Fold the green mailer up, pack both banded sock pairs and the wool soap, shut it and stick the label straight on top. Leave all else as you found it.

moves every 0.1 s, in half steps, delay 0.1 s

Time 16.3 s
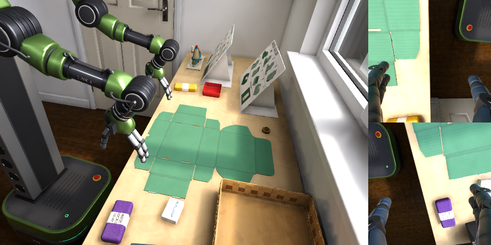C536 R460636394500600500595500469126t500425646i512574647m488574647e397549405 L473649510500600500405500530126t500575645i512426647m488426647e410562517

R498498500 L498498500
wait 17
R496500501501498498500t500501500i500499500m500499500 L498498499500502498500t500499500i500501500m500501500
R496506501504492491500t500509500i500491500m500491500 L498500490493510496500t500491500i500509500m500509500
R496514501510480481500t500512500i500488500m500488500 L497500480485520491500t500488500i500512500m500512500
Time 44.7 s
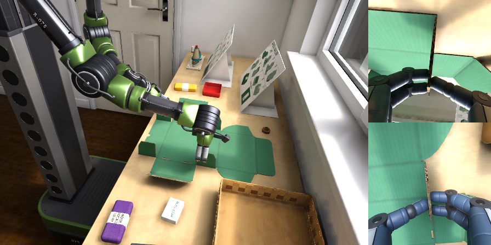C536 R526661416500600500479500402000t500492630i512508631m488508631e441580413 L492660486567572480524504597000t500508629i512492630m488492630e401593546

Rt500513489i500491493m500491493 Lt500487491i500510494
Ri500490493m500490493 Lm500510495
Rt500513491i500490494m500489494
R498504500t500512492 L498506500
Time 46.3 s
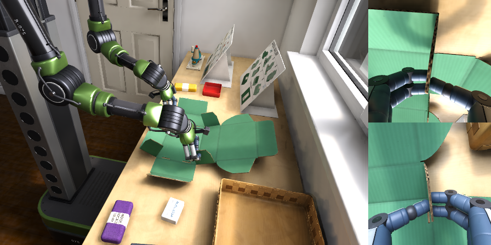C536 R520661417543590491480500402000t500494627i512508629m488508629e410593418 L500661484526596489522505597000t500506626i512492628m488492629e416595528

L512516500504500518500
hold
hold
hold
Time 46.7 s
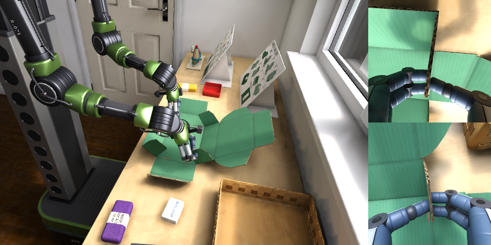C536 R519661417547588490480500402000t500494627i512508629m488508629e406594419 L501662484519598490522505597000t500506626i512492629m488492630e419595525

R482520504500500500500 L508518501503498506500
R473524508500500498500 L520524499503498510500
R465530509 L530530496504498512500
R465532509 L530534496501500510500m500512493
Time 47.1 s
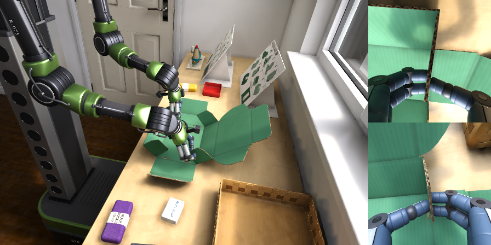C536 R517662418548587490479500402000t500494626i512508629m488508630e403594420 L504664484515599492521505598000t500506626i512492629m488492630e424594522

R467536509 L528538496
R469538508 L526538496
R471542508 L522540499t500490495
R473544508 L518540497
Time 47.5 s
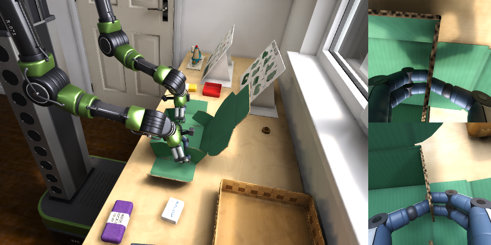C536 R512667419548587490479500402000t500495626i512508629m488509632e399595420 L508669483512599492521506598000t500506626i512492629m488491631e429593518

R478542505t500510495m500487491 L512536498
R482540504 L508528499
R488534504 L504520499m500513491
R492526503
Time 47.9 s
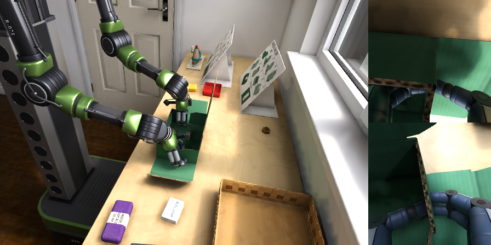C536 R510671420549587489480499402000t500495626i512508629m488509632e398595420 L510673482512599492521506598000t500506626i512492629m488492631e432593517

R492526503t500511494m500488492 L502510500
hold
hold
hold
R492524503500500498500 Lm500513490
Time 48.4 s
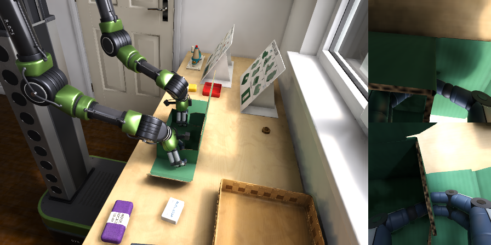C536 R510672420549586489480499402000t500495625i512508629m488510631e399595420 L510673482512599491521506598000t500506626i512492629m488492631e432592517

R490522503497502492500
R490522503494502485500
R490522501496502482500 L502508500t500493497i500508497m500510493
R492520501497500482500 L502506500t500498499i500503499m500504498
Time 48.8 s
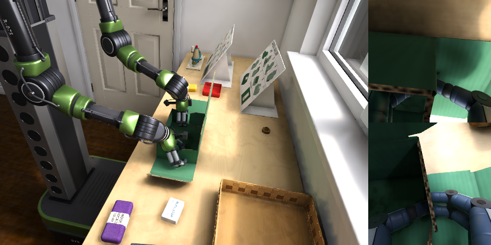C536 R510671420555583486479497402000t500495625i512508629m488510630e396595421 L510673482512599491521506598000t500506626i512492629m488492631e432593517

R492520501498500486500 L502502500t500501500i500499500m500499500
L502498500t500502500i500498500m500498500
L502488500t500503500i500497500m500497499
L498462500t500504500i500496500m500496499
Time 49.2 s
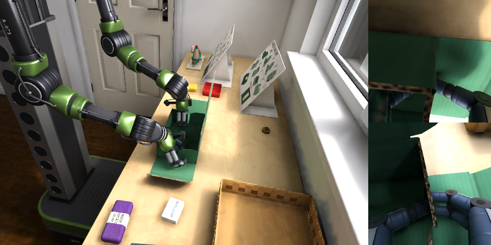C536 R510671420559580485478497402000t500495625i512508630m488510630e394595421 L510673483512599492521506598001t500508626i512490629m488489631e432593517

L496432499t500514502i500487501m500488500
L492402501t500518502i500484501m500484500
L495384505496494501500t500506502i500497501m500497500
L501386524480478499500t500507501i500494501m500494500
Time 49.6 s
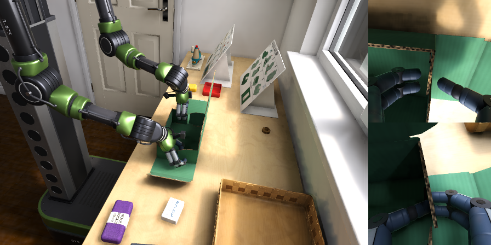C536 R510671420559580485478497402000t500495625i512508630m488510630e394595421 L509658483513599491520506598029t500523628i512477630m488477631e428594519

L508402545462458499500t500512504i500489504m500489503
L517426564445440500500t500513504
L523446574437432501500
L527464579436428503500
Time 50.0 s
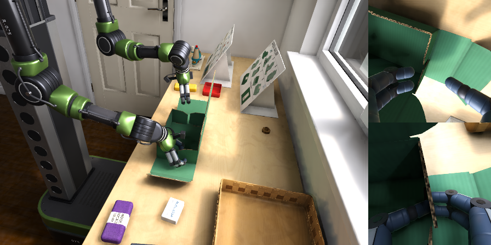C536 R510671420559580485478497402000t500495625i512508630m488510630e394595421 L512644492519593469491533594050t500534632i512467634m488467634e424595525

L529476579438428505500
L532490580439426511500i500499500
L536500580439426515500
L538512580440428521500
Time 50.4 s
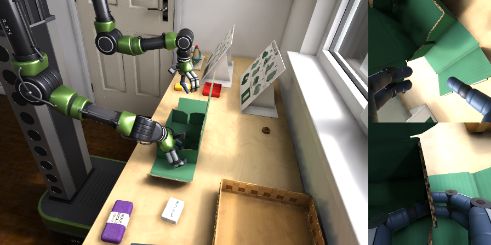C536 R510671420559580485478497402000t500495625i512508630m488510630e394595421 L518641505534578448453562562052t500535633i512466634m488466634e422595529

L537520574441430525500
L534532566440432533500
L532542558439434539500
L532552552438440545500
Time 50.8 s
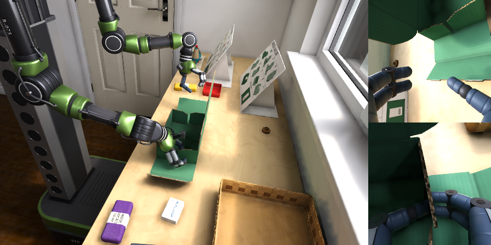C536 R510671420559580485478497402000t500495625i512508630m488510630e394595421 L524645517545564438424564512052t500535633i512466634m488466634e428594532

L530564542440446545500
L521584519453458537500
L509600493467472527500
L495596464484488516500
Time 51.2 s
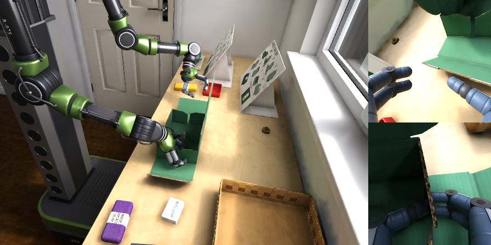C536 R510671420559580485478497402000t500496625i512508630m488510630e394595421 L529656522548555432414545475052t500535633i512466634m488466634e437592537

L489578451
L490548459
L493524477
hold
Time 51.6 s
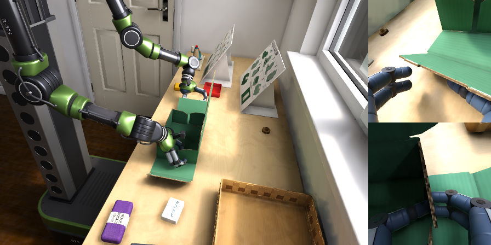C536 R510671420559580485478497402000t500496625i512508630m488510630e394595421 L527669515548555431413539470052t500535633i512466634m488466634e443590538

hold
hold
Rt500512493i500487493m500486493 L494502475
Rt500513492i500486492m500485492 L490500455t500502500
Rm500484492 L489482451502498500500
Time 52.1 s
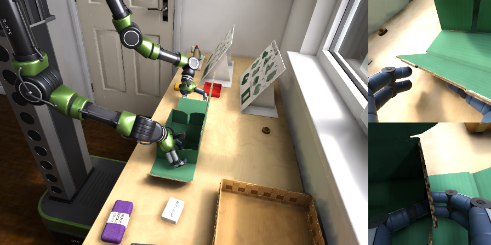C536 R510671420559580485478497402000t500496625i512508630m488510630e394595421 L527669513548555431413539470051t500534632i512466634m488466634e442591537

L489460465
L492434469504496499500
L491424463502496500500t500501501
L487424449500490502500
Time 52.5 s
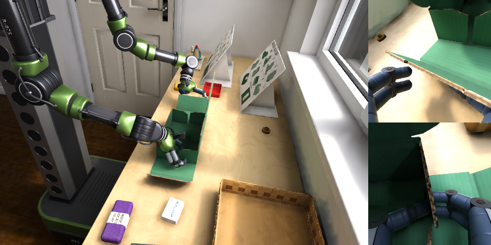C536 R510671419558580485478497402000t500496625i512508630m488510630e394595421 L525662507549556433413539470051t500534632i512466634m488466634e433593533

L485432437499486506500t500503502
L484446430492478515500
L483460424486472526500t500503501
L481478422477464538500
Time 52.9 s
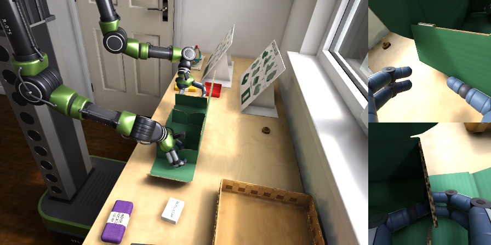C536 R510671419559580484478497402000t500496625i512508630m488510630e394595421 L523651497552558437414534461052t500535633i512466634m488466634e425595530

L477494420471456549500t500506505i500497504m500496504
L474508431464450560500t500507505
L474518445459448566500t500506505
L476532459455448571500t500510504
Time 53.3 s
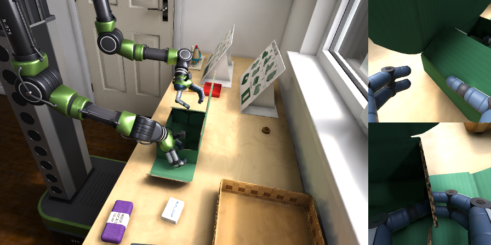C536 R510671419558580484478497402000t500496625i512508630m488510630e394595421 L520649486550562440421506439054t500534635i512463637m488463637e422595530

L484540470457448569500m500500501
L488540471470448559500t500503501
L491536467490448542500t500496496i500504494m500505494
L499526468515448522500t500485491i500512493m500512493
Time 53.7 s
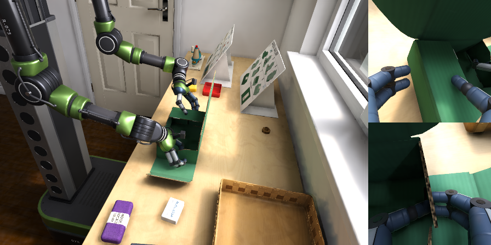C536 R510671419558580484478497402000t500496625i512508630m488510630e394595421 L516655479542568440454459421064t500544639i512463638m488462638e419595529

L507520475535448503500t500492497i500512494m500512494
R492522503501500496500 L510518484545464492500t500502503i500510497m500510497
R492522503502500498500 L509522489547480487500t500503503i500501499m500499500
R492522503502500500500 L507524493543494488500t500489495i500505498m500503499
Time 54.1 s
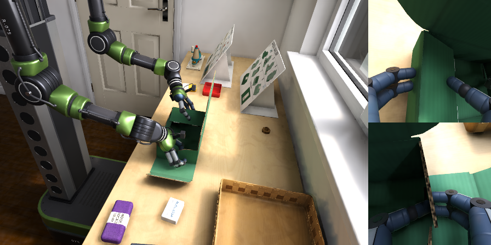C536 R510671419558580484478497402000t500496625i512508630m488510630e394595421 L517659476552579467479474406049t500538636i512473631m488470632e411595530

R492522503502500502500 L506526497541500490500t500477488i500510496m500508498
R492522503502500502500 L504526501541502490500t500475486i500516494m500515495
R492522503502498502500 L503526504541502492500t500485492i500516495
R492522503502498502500 L500524502537502493500t500489493i500523494m500518493
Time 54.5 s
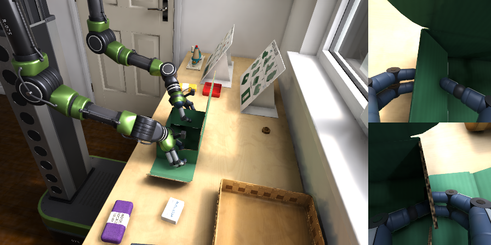C536 R510671419557581485478497403000t500496625i512509630m488510630e394595421 L518663477557581485480496402028t500519627i512475628m488474630e412595530

L498524502532502496500t500493497i500522495
R492522503502500502500 L498526500524502497500t500492496i500519496m500513496
L498528500t500493496
L496528503504502501500t500494497i500516495m500509497
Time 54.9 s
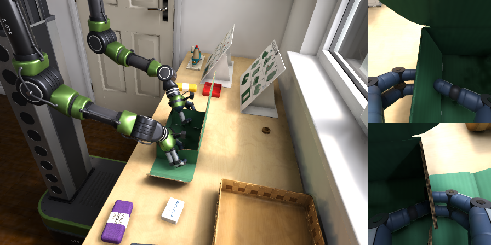C536 R510671420557581485479497402000t500496625i512509630m488510630e395595421 L519665479561579501481516403015t500513623i512481628m488482627e413595530

L497526505497500505500i500516495
L495526505489502506500i500516495
L494526501483502508500t500493497i500518494m500510497
L494526499479502507500m500510497
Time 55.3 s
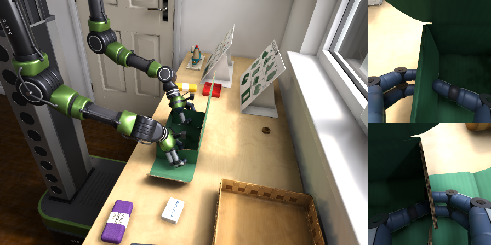C536 R510671419557581485478497402000t500496625i512509630m488510630e395595421 L519666480561580498480512403011t500512622i512484628m488485627e413595530

L494526499479502507500t500493497i500517494
L494526499483502506500
L494528499487502506500
hold
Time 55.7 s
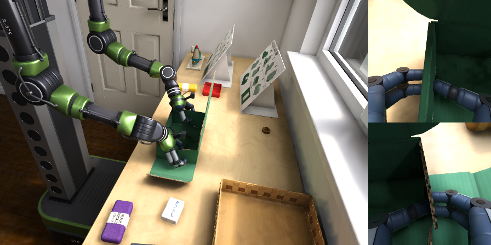C536 R510671419557581485478497402000t500496625i512509630m488510630e395595421 L519667480558580488481499402008t500511622i512486628m488486627e413595530

L493526497496502503500
hold
hold
L493522495
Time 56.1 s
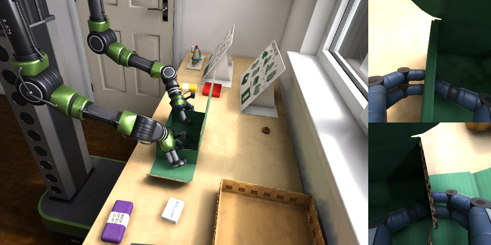C536 R510671419557581485478497402000t500496625i512509630m488510630e395595421 L519667480558580486481497402007t500511621i512487628m488486627e413595530

hold
L493528497
L494534499
L494538501
L494536503504504501500
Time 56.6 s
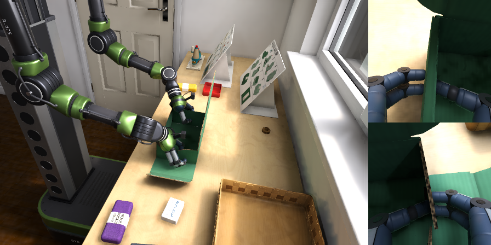C536 R510671419557581485478497402000t500496625i512509630m488510630e395595421 L519668480558580486481497402006t500510621i512487628m488486627e413595530

L494538503506504501500
L494540503508504499500t500495499
L494542503508504497500t500493499i500515494m500509497
L494544503508502497500
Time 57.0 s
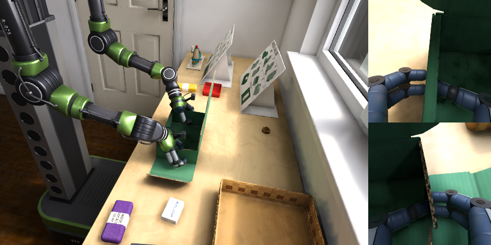C536 R510671419557581485478497402000t500496625i512508630m488510630e395595421 L519669481557581489481501402004t500510621i512489628m488488626e414595529

L496544503506502497500m500508498
L496546503506504497500t500493498i500514494
hold
L496546503t500494499i500513495m500506498
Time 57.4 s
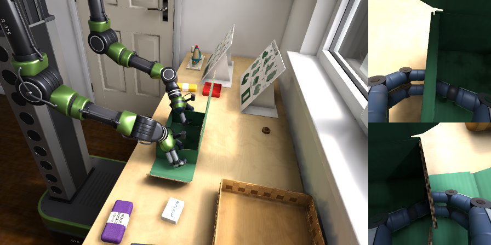C536 R510671419557581485478497402000t500496625i512508630m488510630e395595421 L519670481557582492480504402003t500510622i512489628m488489627e415595529

hold
L496546503
Lt500495499i500512495
Li500511495m500505498
Lm500505499
L496544503501502494500t500496500
hold
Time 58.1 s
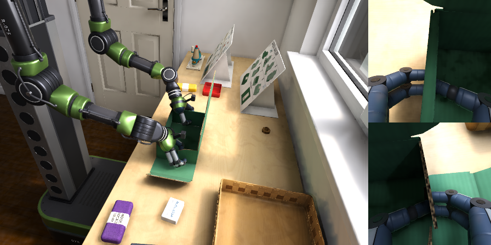C536 R510671419557581485478497402000t500496625i512508630m488510630e395595421 L519670481556583492480504402004t500510623i512489629m488489627e415595529

Li500510496m500504499
L498544500t500497500i500509497m500503499
L498544498505502491500t500499501i500507498m500501500
L497544496507502491500t500500501i500506498m500500501
L497544496509502489500t500501502m500499501
L497542494509502489500t500501502i500505499
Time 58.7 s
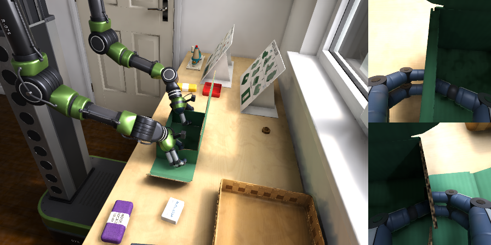C536 R510671420557581485478497402000t500496625i512509630m488510630e395595421 L519670481555583494480506402005t500512624i512490629m488489628e416595529

L497542494t500501502i500504499m500499501
L497542494504502487500t500501501
Lt500501501m500499501
L498532498
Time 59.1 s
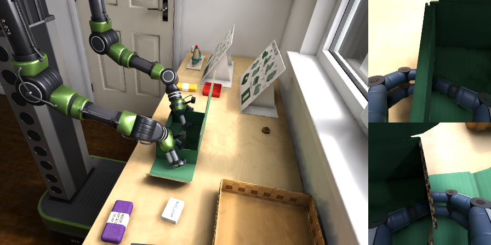C536 R509671419557581485478497402000t500496625i512508630m488510630e395595421 L519672480556583499482511402010t500513626i512486630m488486629e416595528

Lt500500499m500502499
Lt500499499i500509497
L496524501495508495500m500503499
Lt500498499i500510497m500504499
